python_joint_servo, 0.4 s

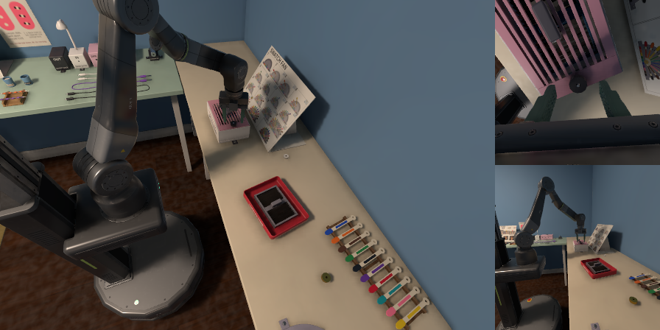R joints -29 36 85 0 59 141, 528 184 115, 0 0 -100, 93 -37 1, 60. Torso joints 411. Base. Camera 265 -517 749, 28 56 -78, 93 -37 7
arm.servo_j([-0.506, 0.632, 1.483, -0.006, 1.023, 2.464])
arm.gripper.move(0.060)
torso.move(0.411)
base.move(0.000, 0.000, 0.000)

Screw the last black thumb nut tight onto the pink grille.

arm.servo_j([-0.513, 0.507, 1.510, -0.001, 1.127, 1.658])
